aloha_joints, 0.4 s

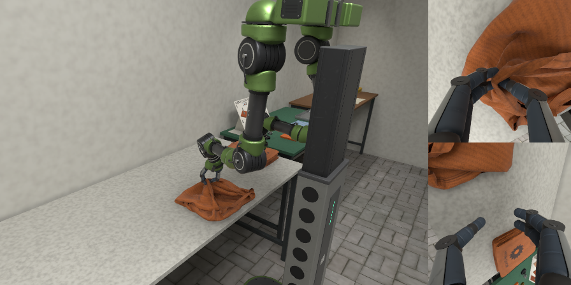R joints 3 -24 119 0 -103 -2, 362 -232 976, 52 0 -85, 85 -1 52, 49, tips 0 -34 145, 12 33 146, -12 33 146. L joints -23 -3 90 25 -93 52, 430 40 909, 33 0 -94, -79 -54 -28, 0, tips 0 3 139, 12 -9 144, -12 -8 144. Torso joints 830. Base. Camera -436 1145 1670, 56 -74 -36, -79 -61 3
[-0.409, -0.048, 1.566, 0.431, -1.618, 0.911, 0.00, 0.000, 0.003, 0.139, 0.012, -0.009, 0.144, -0.012, -0.008, 0.144, 0.048, -0.425, 2.075, -0.006, -1.797, -0.040, 0.39, 0.000, -0.034, 0.145, 0.012, 0.033, 0.146, -0.012, 0.033, 0.146, 0.830, 0.000, 0.000, 0.000]

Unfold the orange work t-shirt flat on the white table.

[-0.421, -0.049, 1.665, 0.382, -1.660, 0.894, 0.00, 0.000, -0.016, 0.128, 0.012, 0.012, 0.134, -0.012, 0.012, 0.134, 0.048, -0.424, 2.075, -0.006, -1.797, -0.040, 0.39, 0.000, -0.033, 0.145, 0.012, 0.032, 0.147, -0.012, 0.032, 0.146, 0.830, 0.000, 0.000, 0.000]
